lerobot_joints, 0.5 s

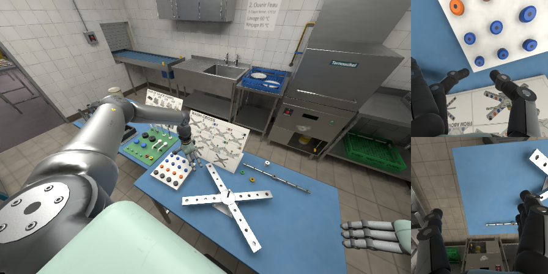R joints 139 62 -133 131 -78 17 62, 397 -322 336, 0 0 -100, 0 100 0, 126, tips 0 -75 145, 23 74 147, 0 74 147, -23 74 147. L joints 86 51 -119 77 -57 9 4, 541 403 81, -2 -7 -100, 41 91 -8, 35, tips 0 27 145, 23 -101 131, 0 -25 146, -23 -101 131. Torso joints 914. Base. Head 30 43. Camera 126 42 786, 63 37 -69, 50 -86 0
{"right_j1.pos": 139.2, "right_j2.pos": 62.4, "right_j3.pos": -133.4, "right_j4.pos": 131.4, "right_j5.pos": -77.8, "right_j6.pos": 16.7, "right_j7.pos": 62.4, "right_grip.pos": 100, "right_thumb_x.pos": 0.0, "right_thumb_y.pos": -75.3, "right_thumb_z.pos": 145.1, "right_index_x.pos": 23.0, "right_index_y.pos": 73.7, "right_index_z.pos": 146.7, "right_middle_x.pos": 0.0, "right_middle_y.pos": 73.7, "right_middle_z.pos": 146.7, "right_ring_x.pos": -23.0, "right_ring_y.pos": 73.7, "right_ring_z.pos": 146.7, "left_j1.pos": 86.3, "left_j2.pos": 51.0, "left_j3.pos": -119.3, "left_j4.pos": 77.0, "left_j5.pos": -56.9, "left_j6.pos": 8.9, "left_j7.pos": 3.8, "left_grip.pos": 27, "left_thumb_x.pos": 0.0, "left_thumb_y.pos": 27.1, "left_thumb_z.pos": 144.7, "left_index_x.pos": 23.0, "left_index_y.pos": -100.9, "left_index_z.pos": 130.8, "left_middle_x.pos": 0.0, "left_middle_y.pos": -25.2, "left_middle_z.pos": 146.3, "left_ring_x.pos": -23.0, "left_ring_y.pos": -100.9, "left_ring_z.pos": 130.8, "t1.pos": 914.5, "forward.pos": 0.0, "left.pos": 0.0, "turn_left.pos": 0.0, "pan.pos": 30.3, "tilt.pos": 43.4}

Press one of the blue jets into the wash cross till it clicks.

{"right_j1.pos": 139.2, "right_j2.pos": 62.4, "right_j3.pos": -133.4, "right_j4.pos": 131.4, "right_j5.pos": -77.8, "right_j6.pos": 16.7, "right_j7.pos": 62.4, "right_grip.pos": 100, "right_thumb_x.pos": 0.0, "right_thumb_y.pos": -75.3, "right_thumb_z.pos": 145.1, "right_index_x.pos": 23.0, "right_index_y.pos": 73.6, "right_index_z.pos": 146.8, "right_middle_x.pos": 0.0, "right_middle_y.pos": 73.6, "right_middle_z.pos": 146.8, "right_ring_x.pos": -23.0, "right_ring_y.pos": 73.6, "right_ring_z.pos": 146.8, "left_j1.pos": 82.2, "left_j2.pos": 48.9, "left_j3.pos": -119.1, "left_j4.pos": 74.1, "left_j5.pos": -53.8, "left_j6.pos": 8.3, "left_j7.pos": 3.7, "left_grip.pos": 28, "left_thumb_x.pos": 0.0, "left_thumb_y.pos": 27.3, "left_thumb_z.pos": 144.8, "left_index_x.pos": 23.0, "left_index_y.pos": -102.8, "left_index_z.pos": 129.0, "left_middle_x.pos": 0.0, "left_middle_y.pos": -25.5, "left_middle_z.pos": 146.4, "left_ring_x.pos": -23.0, "left_ring_y.pos": -102.8, "left_ring_z.pos": 129.0, "t1.pos": 914.4, "forward.pos": 0.1, "left.pos": 0.0, "turn_left.pos": 0.0, "pan.pos": 30.3, "tilt.pos": 43.4}
